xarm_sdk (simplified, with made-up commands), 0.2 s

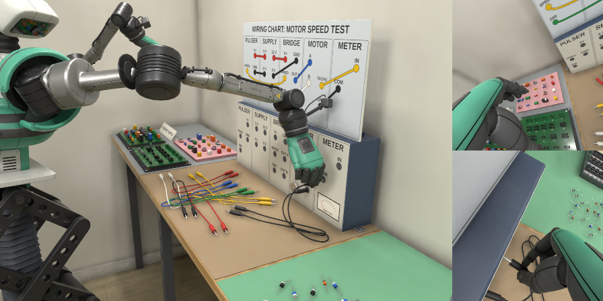R 521 -649 120, 32 23 -92, -37 -86 -35, 0, tips 16 36 125, 16 57 125, 7 45 63, -10 43 56, -22 42 51. L 489 -39 353, 0 0 -100, -100 0 0, 96, tips 15 12 123, 21 -106 124, 4 -106 125, -13 -107 122, -28 -104 102. Base. Camera -292 -1152 510, 67 67 -31, 70 -71 -1
right.set_servo_cartesian([521.2, -649.3, 119.9, -159.2, -11.2, -27.4])
right.set_gripper_position(2)
right.move_thumb(15.7, 35.8, 125.0)
right.move_index(16.2, 57.1, 125.4)
right.move_middle(6.7, 45.0, 63.0)
right.move_ring(-10.1, 43.0, 56.0)
right.move_little(-22.2, 41.6, 50.7)
left.set_servo_cartesian([488.6, -39.1, 353.2, -179.9, -0.2, -90.0])
left.set_gripper_position(850)
left.move_thumb(15.1, 12.0, 123.1)
left.move_index(21.1, -105.7, 124.2)
left.move_middle(4.0, -106.2, 125.3)
left.move_ring(-12.5, -106.9, 121.6)
left.move_little(-28.1, -104.4, 102.2)
base.move(0.0, 0.0, 0.0)

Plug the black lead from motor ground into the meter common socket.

right.set_servo_cartesian([513.7, -647.4, 120.4, -159.1, -11.3, -27.4])
right.set_gripper_position(0)
right.move_thumb(17.9, 46.0, 121.9)
right.move_index(18.0, 47.4, 122.6)
right.move_middle(6.7, 45.2, 63.5)
right.move_ring(-10.2, 43.2, 55.9)
right.move_little(-21.5, 41.7, 51.4)
left.set_servo_cartesian([488.9, -39.1, 353.3, -179.9, -0.2, -90.0])
base.move(0.2, 0.0, 0.0)
